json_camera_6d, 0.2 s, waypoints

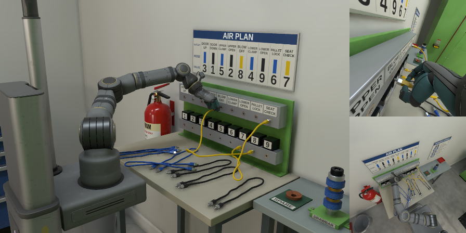R 172 -23 1420, 42 77 49, 52 24 -82, 3, tips 14 26 91, 16 45 92, 6 38 52. Base. Camera 1426, 0 -96 -28
{"arm": {"position": [0.172, -0.023, 1.420], "rotation": [0.743, -0.597, 0.303, 0.523, 0.236, -0.819], "gripper": 0.003, "thumb": [0.014, 0.026, 0.091], "index": [0.016, 0.045, 0.092], "middle": [0.006, 0.038, 0.052]}, "base": [0.000, 0.000, 0.000]}

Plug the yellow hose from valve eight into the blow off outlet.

{"arm": {"position": [0.177, -0.024, 1.423], "rotation": [0.753, -0.596, 0.279, 0.499, 0.239, -0.833], "gripper": 0.000, "thumb": [0.017, 0.041, 0.084], "index": [0.019, 0.032, 0.084], "middle": [0.006, 0.038, 0.052]}, "base": [0.000, 0.000, 0.000]}
